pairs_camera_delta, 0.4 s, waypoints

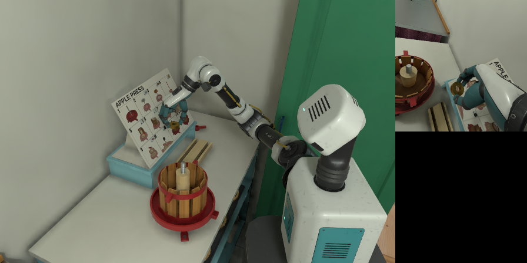R -86 -33 1097, -4 85 52, -95 13 -29, 31, tips 15 24 124, 25 71 125, 6 69 125, -10 40 62, -20 35 57. Base. Camera 1727, 3 -84 -55

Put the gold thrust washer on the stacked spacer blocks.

position x=+31 y=+92 z=-97 rotation rx=+2.2 ry=-23.8 rz=-15.2 grip=-15 thumb thumb_x=+1 thumb_y=+12 thumb_z=-3 index index_x=-1 index_y=-5 index_z=-1 middle middle_x=+0 middle_y=-6 middle_z=-2 ring ring_x=+0 ring_y=+0 ring_z=+0 little little_x=+1 little_y=+0 little_z=+0 | base forward=+0 left=+0 turn_left=+0.0
